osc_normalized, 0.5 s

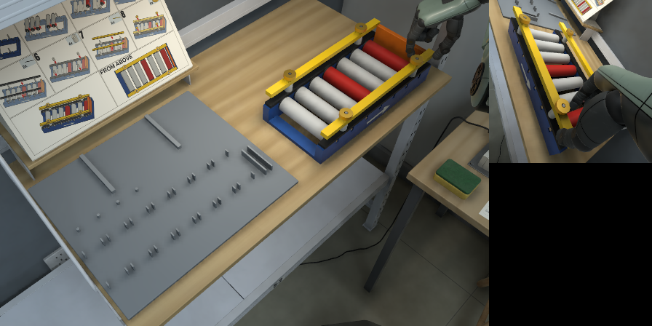R 639 -157 115, 0 0 -100, 25 97 0, 23, tips 19 28 149, 19 88 151, 8 52 89, -13 48 80. Base. Camera -195 378 855, 60 -7 -80, -12 -99 -1

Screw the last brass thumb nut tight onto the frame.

[-0.042, 0.143, -0.007, 0.000, 0.000, 0.000, 0.66, 0.000, 0.000, 0.000, 0.003, 0.012, 0.004, 0.000, 0.000, 0.000, 0.000, 0.000, 0.000, 0.001, 0.000, -0.002]
